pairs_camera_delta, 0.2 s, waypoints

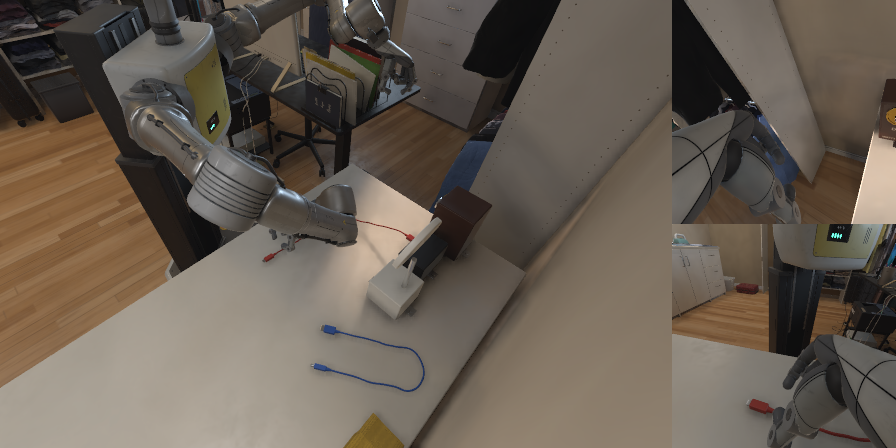R -159 52 896, -41 81 42, -66 -58 47, 14, tips 16 29 122, 18 72 124, 7 47 80, -11 43 71. L 181 -396 977, -2 78 63, -99 7 -12, 16, tips 16 -28 122, 18 -73 123, 7 -47 80, -11 -44 71. Base. Camera 763, 4 -66 -75

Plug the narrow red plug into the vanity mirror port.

R: position x=-13 y=+15 z=+2 rotation rx=-0.1 ry=+0.1 rz=-0.1 grip=+1 thumb thumb_x=+0 thumb_y=+0 thumb_z=+0 index index_x=+0 index_y=+0 index_z=+0 middle middle_x=+0 middle_y=+0 middle_z=+0 ring ring_x=+0 ring_y=+0 ring_z=+0 | L: position x=+0 y=+0 z=+0 grip=-1 thumb thumb_x=+0 thumb_y=+0 thumb_z=+0 index index_x=+0 index_y=+0 index_z=+0 middle middle_x=+0 middle_y=+0 middle_z=+0 ring ring_x=+0 ring_y=+0 ring_z=-1 | base forward=+0 left=+0 turn_left=+0.0
